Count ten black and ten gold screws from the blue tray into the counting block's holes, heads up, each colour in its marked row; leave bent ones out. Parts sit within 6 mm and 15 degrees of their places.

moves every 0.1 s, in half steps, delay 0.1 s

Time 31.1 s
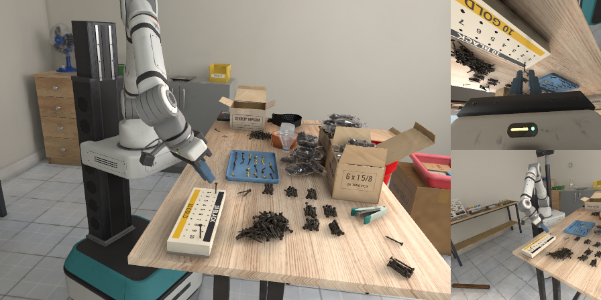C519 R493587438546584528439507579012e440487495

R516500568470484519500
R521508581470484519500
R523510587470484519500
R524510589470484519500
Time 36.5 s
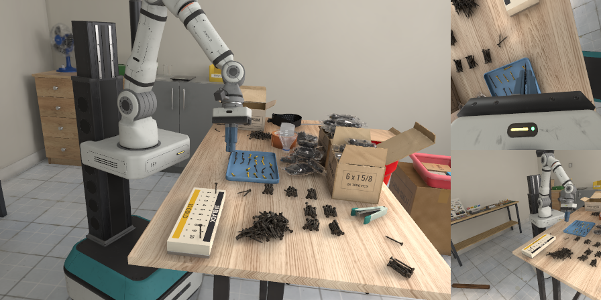C519 R506586483502594466408515536003e445469539

R482490422531516479500
R482490422530516481500
R484490423530516481500
R484490423530516481500
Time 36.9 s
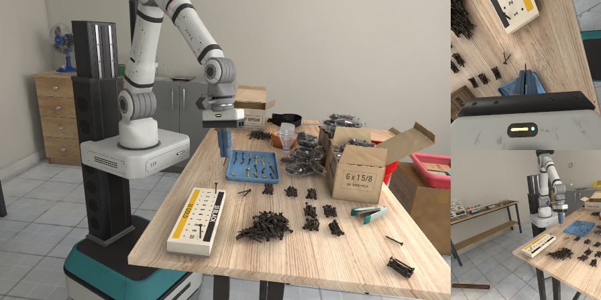C519 R503584467512598486416518551003e444471529

R484490423530516481500
R484490423530516481500
R484490423530516481500
R483490429530516481500
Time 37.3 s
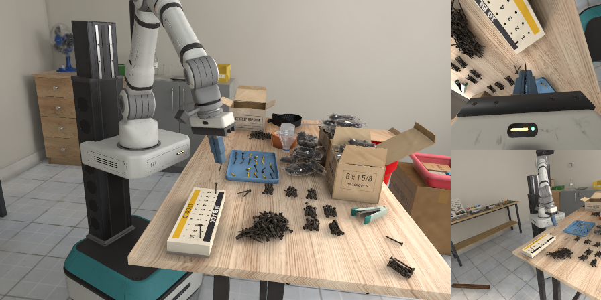C519 R499582451525597505425516564003e443476515

R484494436530516481500
R488502447530516481500
R491512457530516481500
R494526473530518481500
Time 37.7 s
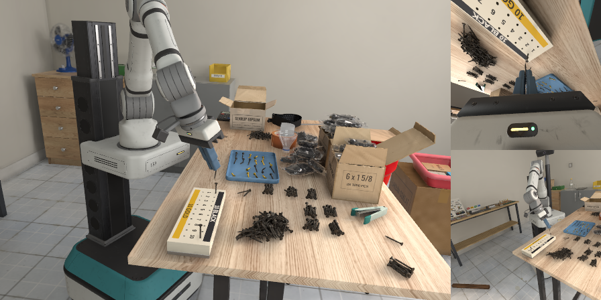C519 R496581437539589522434510575003e442484499

R496536485529518480500
R498534495524514484500
R499524497518510488500
R500512500511506494500
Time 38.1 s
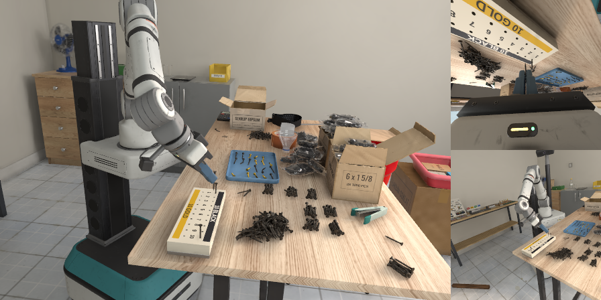C519 R495587433553578534445502583003e440492488

hold
hold
hold
R501502503
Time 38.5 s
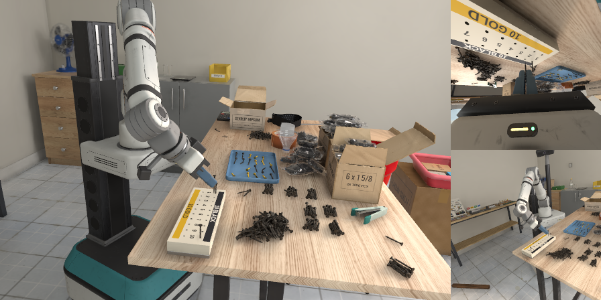C519 R496588433556574536447499585003e440494486

R501504503
R500508500
R500510500
R500514500
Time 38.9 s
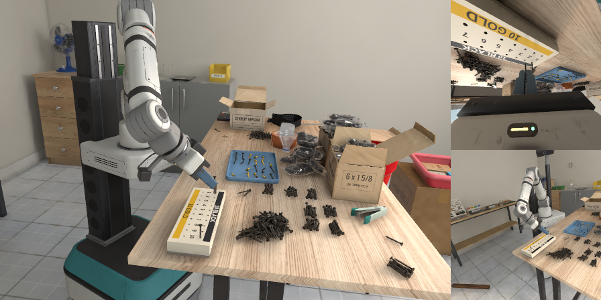C519 R496590433556574536447499585003e440494486

R500514500
R500518500
R500522500
R500522500
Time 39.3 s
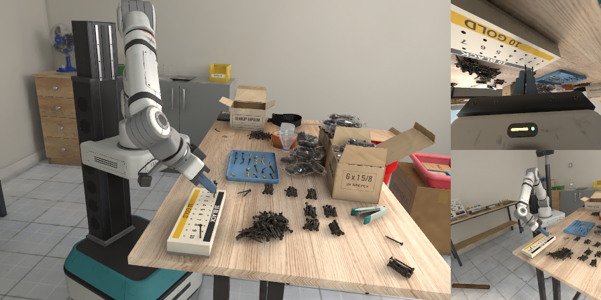C519 R496593433556574536447499585003e440496485

R500516500
hold
R500502500
hold
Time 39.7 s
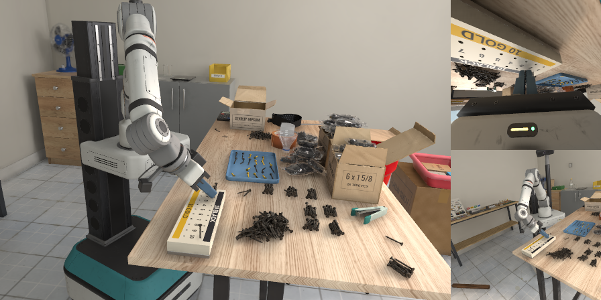C519 R496596433556574536447499585003e441497483

hold
R500500500501498498510
hold
R500500500500500500500
hold
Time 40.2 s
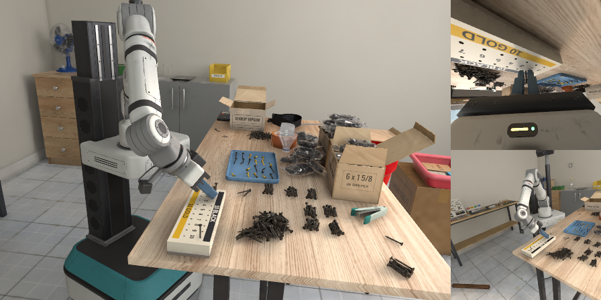C519 R496596433556574537446499584011e441498483

hold
hold
R496492498497498501500
R490476493492496503500
R484460491486492507500
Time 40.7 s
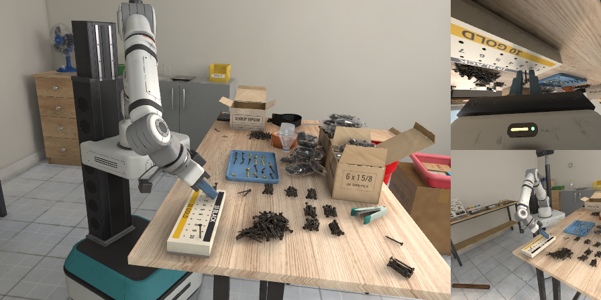C519 R496596433556575536446499584013e441497483

R484450493477486512500
R493454501472482514500
R506466516469480515500
R522484534469480515500
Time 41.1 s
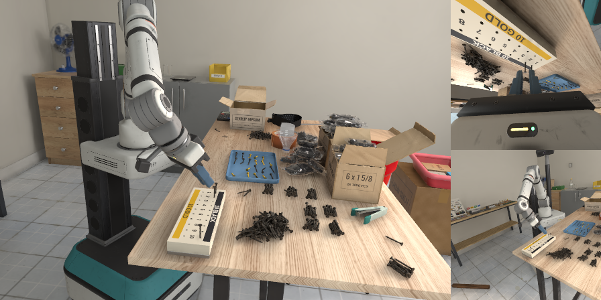C519 R493587432548583530439507579013e440491490

R535500550469482515500
R543508560469482515500
R546510564469482515500
R548508565469482515500
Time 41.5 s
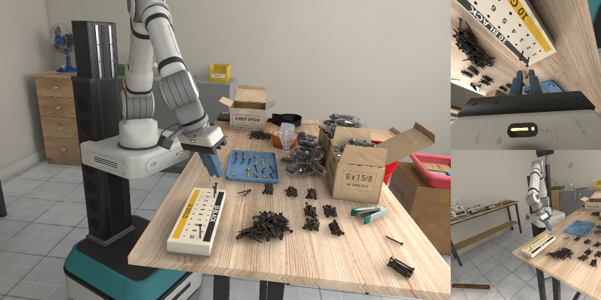C519 R499586441535592516427516567013e444483503

R548508565469482515500
R548508565469482515500
R548510565469482515500
R547510567469480515500
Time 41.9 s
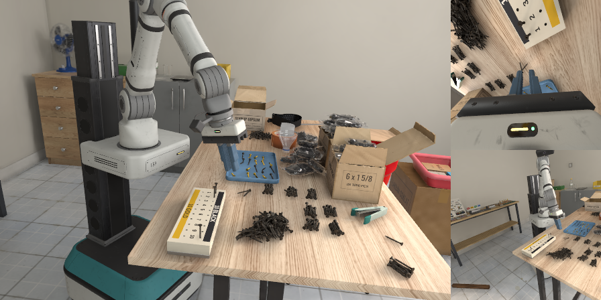C519 R509587454524597499417521552013e449477516

R549510567469480517500
R550508566469482515500
R548508565469482515500
R546510564469482515500
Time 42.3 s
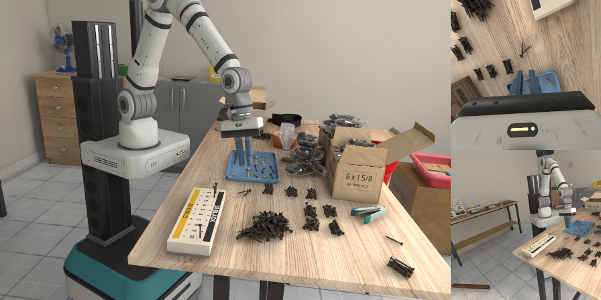C519 R519589468515597480409522535013e454475526

R548510565469482515500
R549508563468482514500
R544508559468482514500
R539506550469482515500
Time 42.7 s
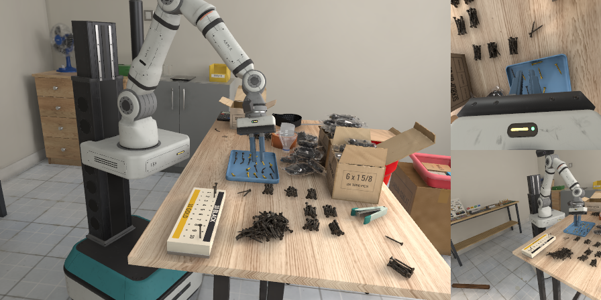C519 R529591482509591461403518518013e461476534

R533506540469482515500
R524508530469482515500
R515514522469482515500
R510514511473482512500
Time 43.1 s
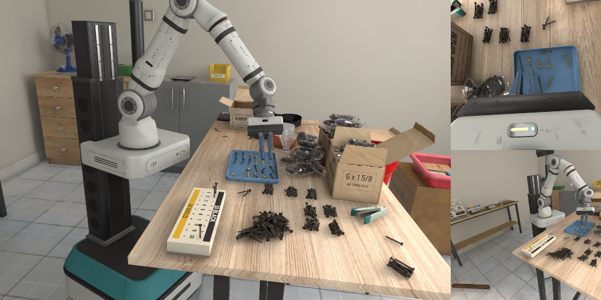C519 R535593491506582443400509502013e469479541

R507514505478486510500
R502508501484490506500
hold
R500500500
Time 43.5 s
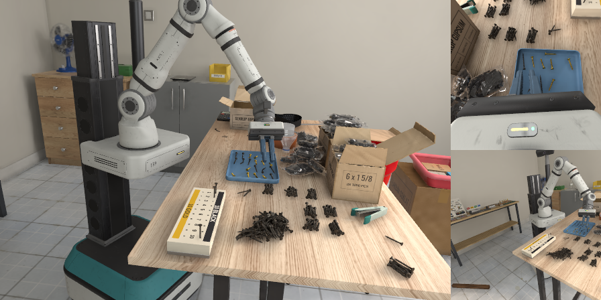C519 R537596493507572431400501491013e475482544

hold
hold
R500502491
R502506481
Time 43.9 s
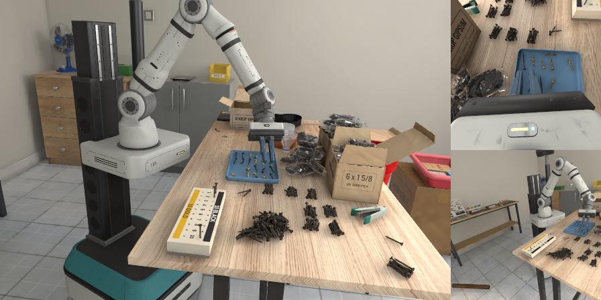C519 R537596493508571430400501490013e475482544

R502514470
R504520465
R504522465
R502522470
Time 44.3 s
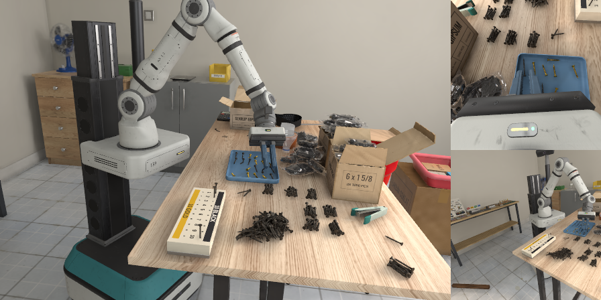C519 R537599486507571430400501491013e477484541

R502518481
R500514489
hold
R500502500
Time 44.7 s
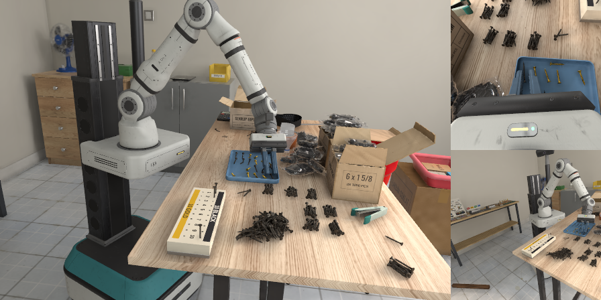C519 R538603483507571430400501491013e480486538

hold
R500502500500500500488
hold
hold
hold
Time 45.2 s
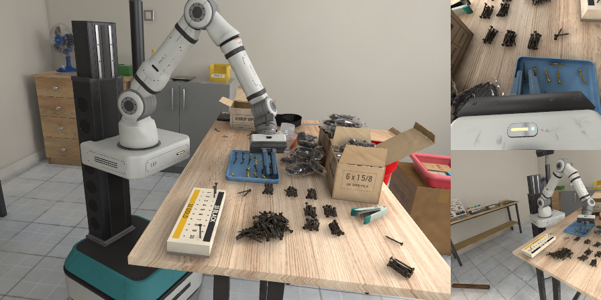C519 R538603483508571430400501491006e480487538

hold
hold
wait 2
R498482499505502498500
R498464499511506496500
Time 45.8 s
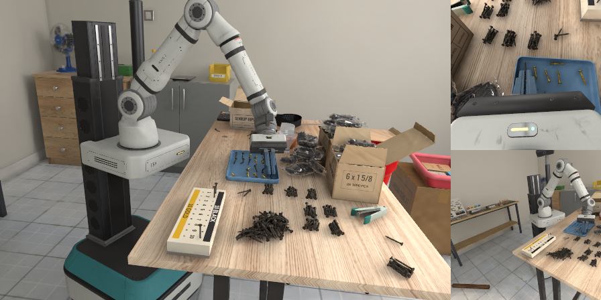C519 R538603483508571430400501491003e480487538

R495446496519512491500
R491440492527516488500
R483442479531518485500
R474454469531520483500
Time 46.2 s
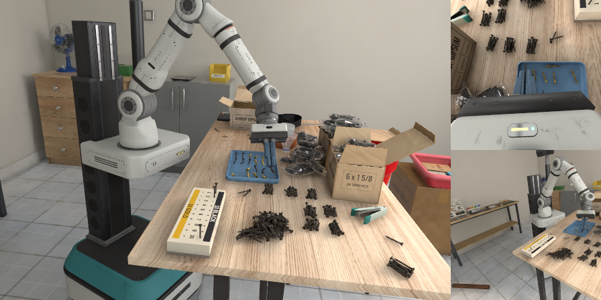C519 R537594482507579439400507499003e471481537

R466470457531520485500
R459482449532518486500
R454488445532518486500
R453490442531518485500
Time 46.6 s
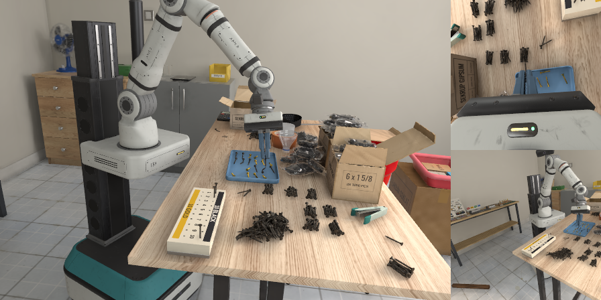C519 R531586474509590457403517515003e461476533

R455490443531518485500
R455492443531518485500
R455492443531518485500
R455490443531518485500
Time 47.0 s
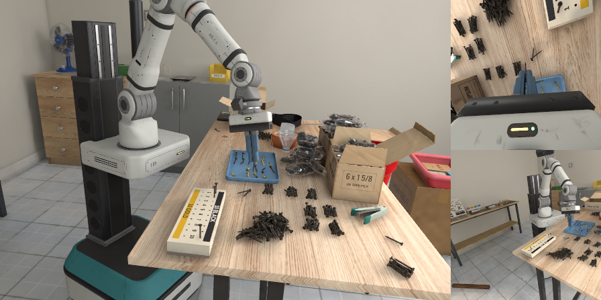C519 R522584461514596476408522532003e454476525

R455488443531518485500
R455490443532518486500
R455492443532518486500
R455490443531518485500
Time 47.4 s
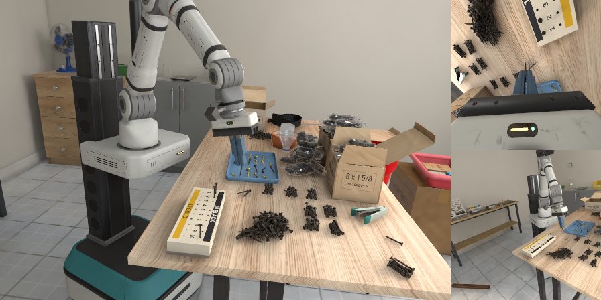C519 R512582449522597495415522548003e450478515

R455490443529520484500
R454490445531520485500
R457492448531518485500
R462494453531518485500
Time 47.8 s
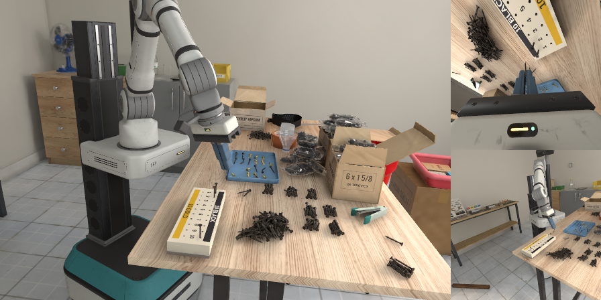C519 R503580438533594512425518564003e446483503

R469502462531518485500
R476512470531518485500
R485526480531518485500
R490536489531518485500
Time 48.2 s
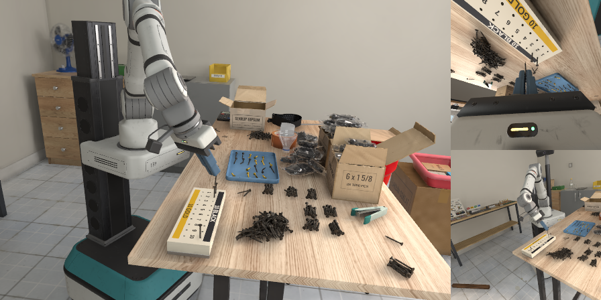C519 R496581429545585527436510576003e442490492

R495534498525516487500
R498524499517512490500
R499512502509506495500
hold
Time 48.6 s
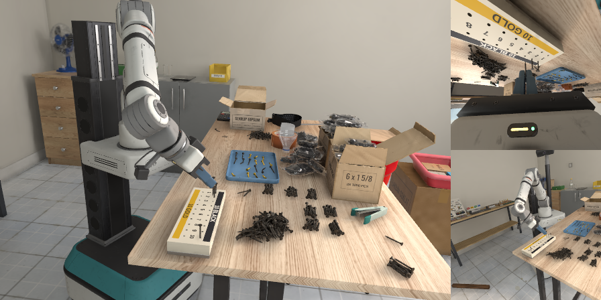C519 R495587428556575536445501584003e440496484

R500500500
R500498500500500500500
R500500500
R500502500
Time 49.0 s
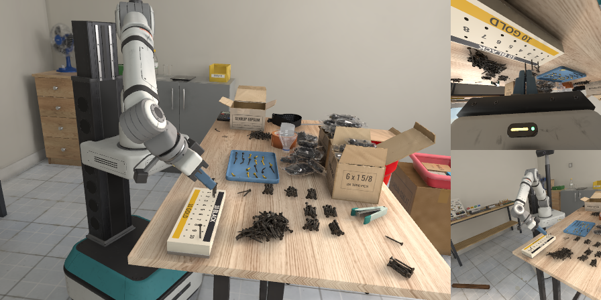C519 R495588428557574536446500584003e439497483

R502506501502500501500
R500508500
R500512500
R500512500
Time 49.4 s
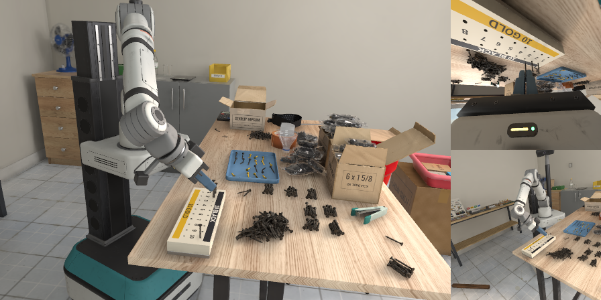C519 R495589428556574537446499584003e440498483

R500514500
R500518500
R500522500
R500520500
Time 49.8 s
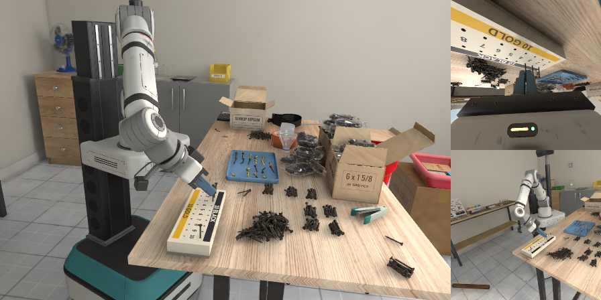C519 R495592428556574537446499584003e440499482

R500516500
hold
hold
hold
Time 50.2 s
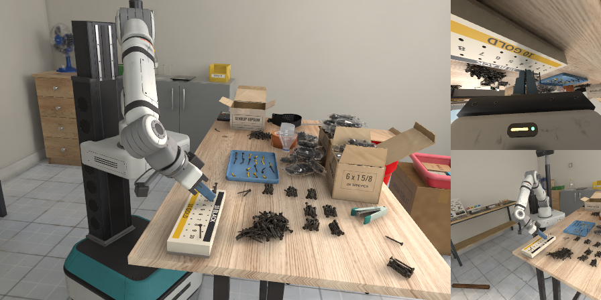C519 R495595428556574537446499584003e440501480

hold
hold
R500500500500500500510
hold
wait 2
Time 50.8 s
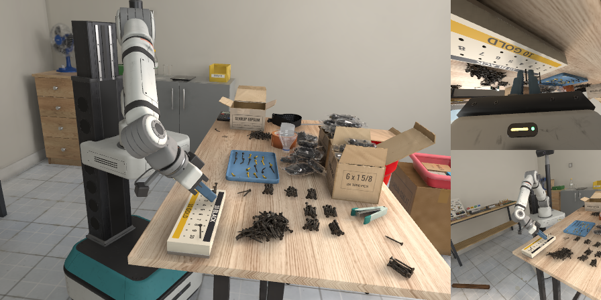C519 R495595428556574537446499584012e440501480

R496492498497500501500
R490478493492496503500
R485462494483492508500
R483450495477486512500
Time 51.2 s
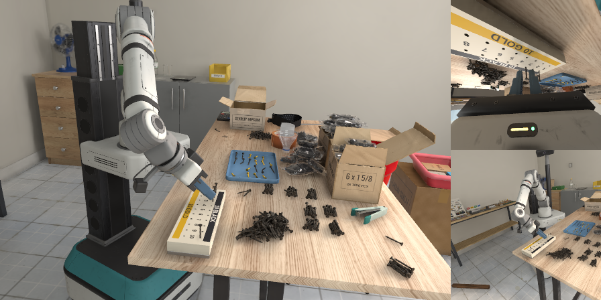C519 R494592427555576535445501583013e440499481

R490452509472482514500
R501466527469482515500
R518486549469482517500
R529498567469482517500
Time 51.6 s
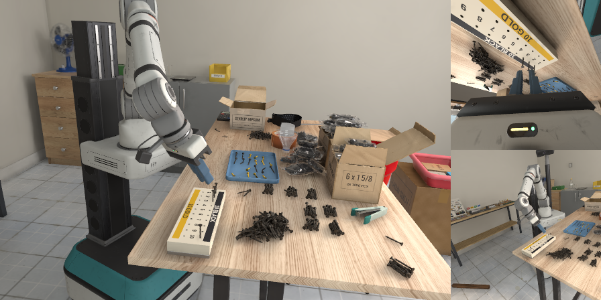C519 R493584430543587525435511575013e440490491

R535506579469482515500
R538508587469482515500
R539510589471480516500
R541512590471480516500
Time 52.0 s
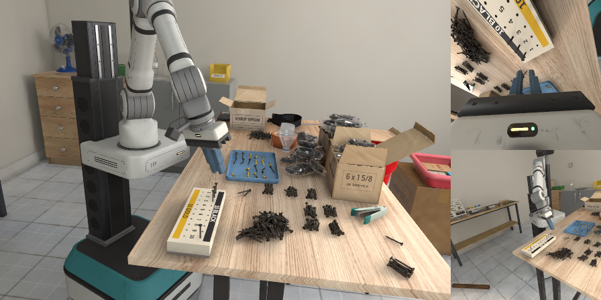C519 R500585447531595509424519562013e444480507

R539510589469482515500
R539510589469482515500
R539510589469482515500
R539510589469482515500
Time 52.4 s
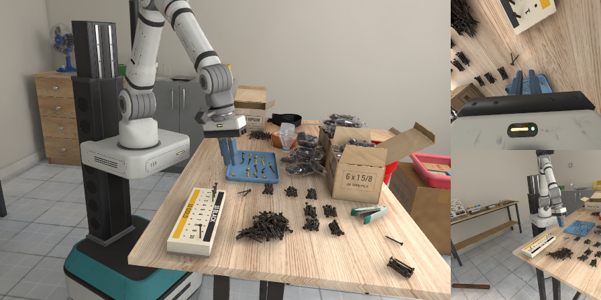C519 R508588465520598492414522546013e446474522

R539510589469482517500
R539510589469482517500
R542510588469482515500
R540508588469484515500
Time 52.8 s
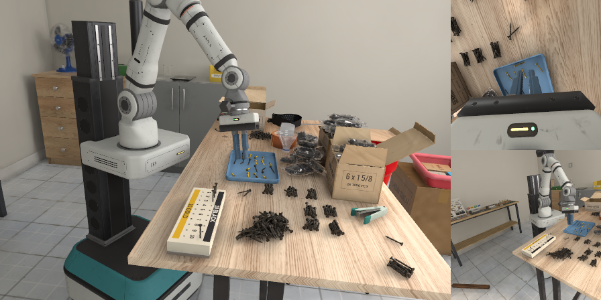C519 R516590484512595472407520530013e450472534

R539508585469484515500
R538508578469482515500
R533508569469482515500
R527508558469482515500
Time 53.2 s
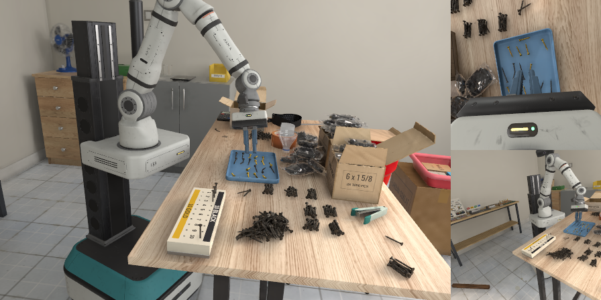C519 R524592501507588453402515513013e457473543

R521510542470482513500
R514512528470482513500
R509514515472484514500
R506514507477486512500
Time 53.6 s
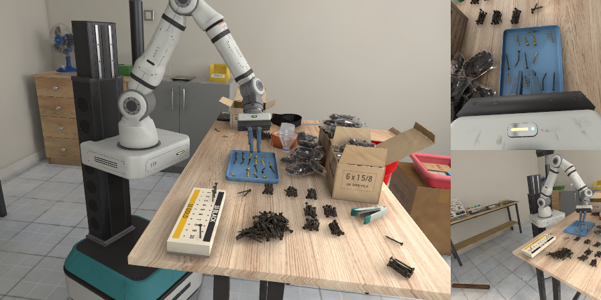C519 R528594509506577436400506498013e465476550

R501510503486490507500
hold
hold
R501500498
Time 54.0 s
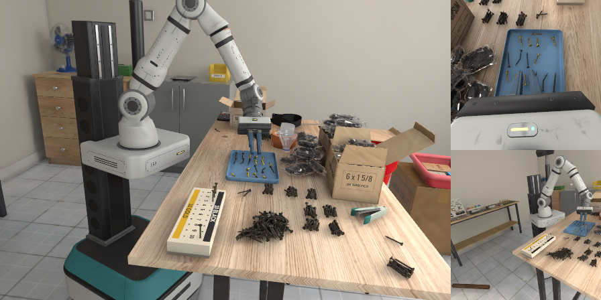C519 R528596510506571430400501492013e470479552

hold
R501502494
R497504486
R499510473
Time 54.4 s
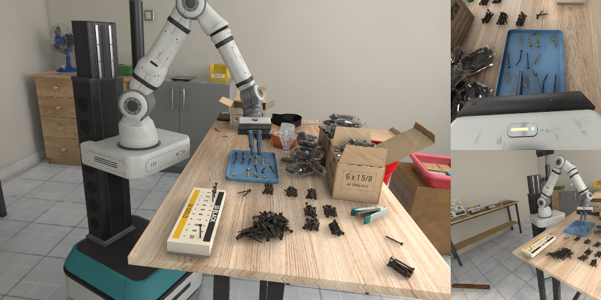C519 R528596509506571430400501492013e470479552

R500516461
R500522456
R500524461
R499520471
